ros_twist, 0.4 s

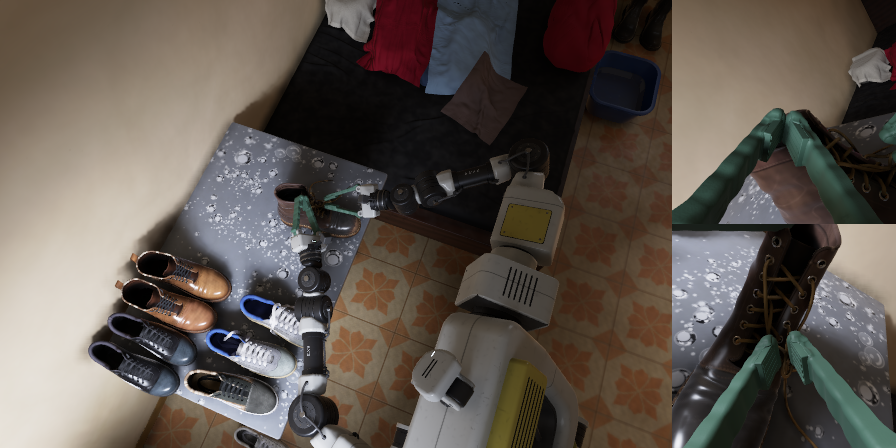R 669 -450 105, 91 20 -37, 38 -77 52, 8. L 729 -389 192, 53 -85 5, -59 -40 -70, 0. Camera 352 135 1540, 17 -34 -93, -93 -38 -4

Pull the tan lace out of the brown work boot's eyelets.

right_twist: {linear: {x: 0.015, y: 0.005, z: -0.004}, angular: {x: 0.00, y: 0.00, z: 0.00}}
right_gripper: {position: 0.009}
left_twist: {linear: {x: 0.000, y: 0.000, z: 0.000}, angular: {x: 0.00, y: 0.00, z: 0.00}}
left_gripper: {position: 0.000}
